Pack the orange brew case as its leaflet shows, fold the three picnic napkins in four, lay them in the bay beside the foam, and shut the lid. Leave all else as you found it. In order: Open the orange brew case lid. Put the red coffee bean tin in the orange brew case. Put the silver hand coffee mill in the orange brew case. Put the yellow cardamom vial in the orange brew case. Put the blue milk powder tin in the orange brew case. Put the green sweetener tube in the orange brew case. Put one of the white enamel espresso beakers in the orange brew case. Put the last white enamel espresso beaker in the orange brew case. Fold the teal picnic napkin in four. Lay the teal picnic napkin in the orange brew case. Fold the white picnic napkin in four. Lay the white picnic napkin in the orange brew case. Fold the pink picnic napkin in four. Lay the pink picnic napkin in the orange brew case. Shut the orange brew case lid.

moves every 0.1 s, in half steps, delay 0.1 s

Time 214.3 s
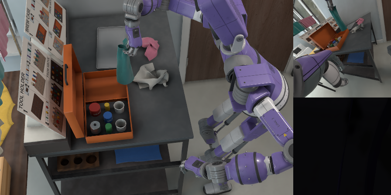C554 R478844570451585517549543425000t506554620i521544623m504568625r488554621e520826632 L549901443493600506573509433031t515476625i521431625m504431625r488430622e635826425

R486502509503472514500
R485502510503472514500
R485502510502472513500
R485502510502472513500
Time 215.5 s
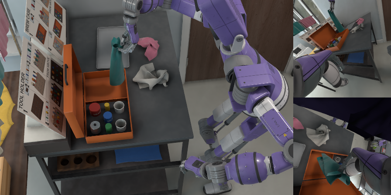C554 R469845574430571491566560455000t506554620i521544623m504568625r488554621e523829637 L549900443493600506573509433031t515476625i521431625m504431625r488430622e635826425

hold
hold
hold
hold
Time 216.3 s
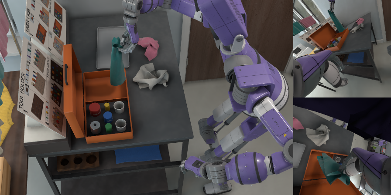C554 R469845574430571491566560455000t506554620i521544623m504568625r488554621e523829637 L549900443493600506573509433031t515476625i521431625m504431625r488430622e635826425

hold
hold
hold
hold
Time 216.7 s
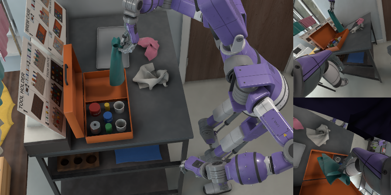C554 R469845574430571491566560455000t506554620i521544623m504568625r488554621e523829637 L549900443493600506573509433031t515476625i521431625m504431625r488430622e635826425

hold
hold
hold
hold
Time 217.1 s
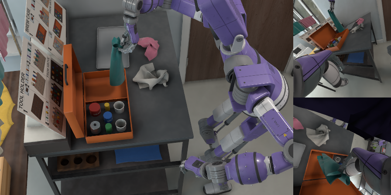C554 R469845574430571491566560455000t506554620i521544623m504568625r488554621e523829637 L549900443493600506573509433031t515476625i521431625m504431625r488430622e635826425

hold
R496506504500488500500
R495514509500476500500
R495518511500470500500i498488494
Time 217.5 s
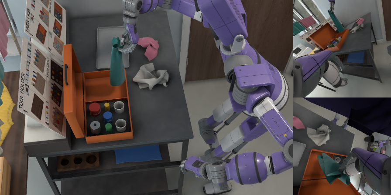C554 R469846574431571485570560461000t506554620i521544623m504568625r488554621e524830637 L549900443493600506573509433031t515476625i521431625m504431625r488430622e635826425

R496518510500470500500
R495518509500468500500
R493518510500470500500r500499500
R493520510500470500500
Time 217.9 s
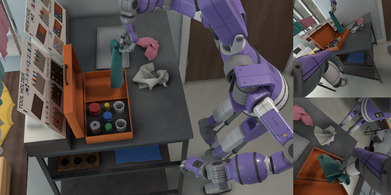C554 R468850576436571470577560477000t506554620i521544623m504568625r488554621e525832638 L549900443493600506573509433031t515476625i521431625m504431625r488430622e635826425

R493520510500472500500
R495524506500478500500
R496532504501484501500e504506504
R497536503501488501500
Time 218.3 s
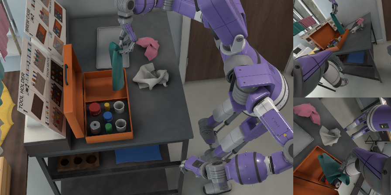C554 R467855577442571460580560490000t506554620i521544624m504568625r488554621e525834638 L549900443493600506573509433031t515476625i521431625m504431625r488430622e635826425

R496536504500490500500
R496536504500490500500
R493536502500490500500
R479532496500498500500
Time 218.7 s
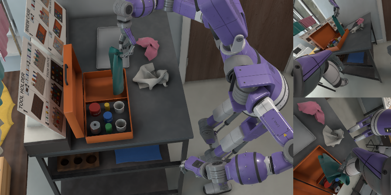C554 R466862577445571456580560496000t506554620i521544624m504568625r488554621e526836639 L549900443493600506573509433031t515476625i521431625m504431625r488430622e635826425

R463530490500508500500
R456528486500514500500
R453526486500516500500
R457522487500516500500
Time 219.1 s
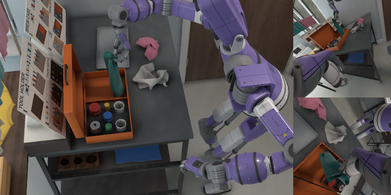C554 R458868575442571460580560490000t506554620i521544624m504568625r488554621e522838633 L549900443493600506573509433031t515476625i521431625m504431625r488430622e635826425

R457518487501516501500
R457518487501516501500
R459518489500516500500
R459518489499516501500
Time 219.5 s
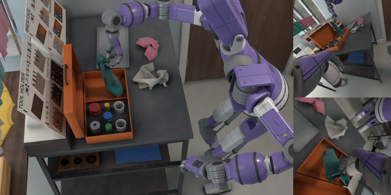C554 R449872573438571467578559481000t506554620i521544624m504568625r488554621e518839627 L549900443493600506573509433031t515476625i521431625m504431625r488430622e635826425

R459518489500518503500
R459518489500518503500
R462518491500516503500
R462520491499516504500
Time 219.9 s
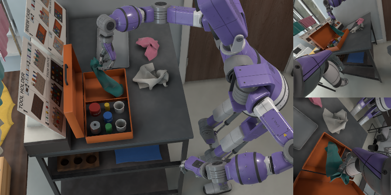C554 R440876571434570475575560472000t506554620i521544623m504568625r488554621e515840620 L549900443493600506573509433031t515476625i521431625m504431625r488430622e635826425

R462520491499516504500
R462520491499516504500
R463518493500516503500
R477512495
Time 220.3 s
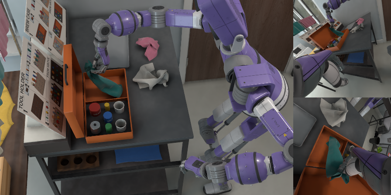C554 R432880570430569482570562463000t506554620i521544623m504568625r488554621e513840614 L549900443493600506573509433031t515476625i521431625m504431625r488430622e635826425

hold
hold
hold
hold
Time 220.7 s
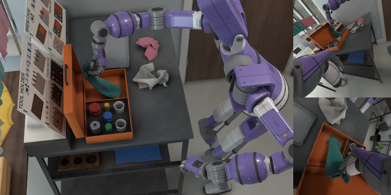C554 R431881569429568483569562462000t506554620i521544623m504568625r488554621e512840613 L549900443493600506573509433031t515476625i521431625m504431625r488430622e635826425

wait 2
R492512503499502501500
R483526503499504501500
R480532503500506503500
R480530503500506503500
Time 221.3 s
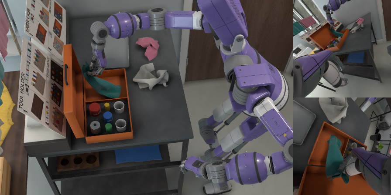C554 R428884570428568484568562461000t506554620i521544623m504568625r488554621e512841611 L549900443493600506573509433031t515476625i521431625m504431625r488430622e635826425

R487528505499504504500
R496524502499504504500e502508504
R500522500e504508507
R500524500500504503500e504510507
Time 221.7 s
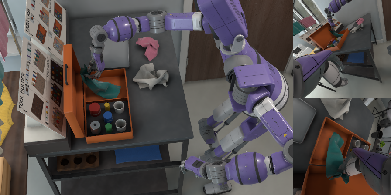C554 R426889570426566486565564458000t506554620i521544623m504568625r488554621e512843610 L549900443493600506573509433031t515476625i521431625m504431625r488430622e635826425

R500526503500504503500e506514505
R500522503499502504500
R500512500
hold
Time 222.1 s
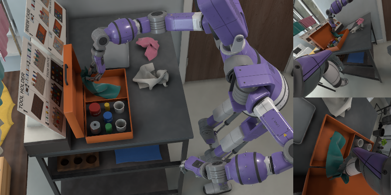C554 R426894571424564487563565457000t506554620i521544623m504568625r488554621e513846611 L549900443493600506573509433031t515476625i521431625m504431625r488430622e635826425

hold
R500500500
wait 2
R516474501500500497500
R531448499501498496500
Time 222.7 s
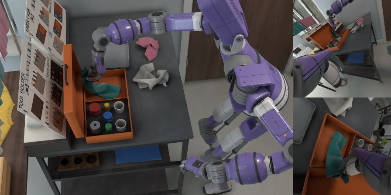C554 R426894571424564487563565457000t506554620i521544623m504568625r488554621e514845612 L549900443493600506573509433031t515476625i521431625m504431625r488430622e635826425

R537434499501496493500
R537438499501496493500
R535436500501496493500
R537434499501496493500
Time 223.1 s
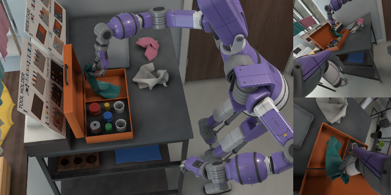C554 R434881570427567486566563459000t506554620i521544623m504568625r488554621e515841619 L549900443493600506573509433031t515476625i521431625m504431625r488430622e635826425

R537436499501496493500
R537436499
R538440500501496496500e505474521
R540442499500494497500e506474522
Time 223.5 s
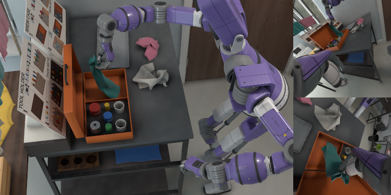C554 R442868570430570485569561461000t506554620i521544623m504568625r488554621e516836623 L549900443493600506573509433031t515476625i521431625m504431625r488430622e635826425

R540444499499494499500
R540446499500494500500
R540446499500494500500
R538444497500494500500
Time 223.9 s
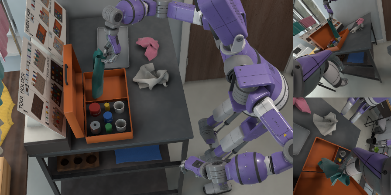C554 R450857570431570482571560464000t506554620i521544623m504568625r488554621e517832627 L549900443493600506573509433031t515476625i521431625m504431625r488430622e635826425

R538442497499494499500
R541448494500492497500
R550464479501488499500
R561480458500486500500
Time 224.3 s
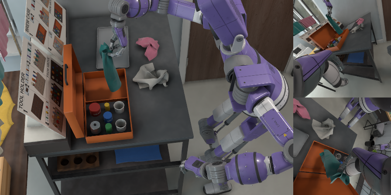C554 R459846569433571478573560468000t506554620i521544623m504568625r488554621e518829629 L549900443493600506573509433031t515476625i521431625m504431625r488430622e635826425

R566490447500484500500
R565494446500482500500
R558500450500484497500e494502489
R551508452500484497500e494502489
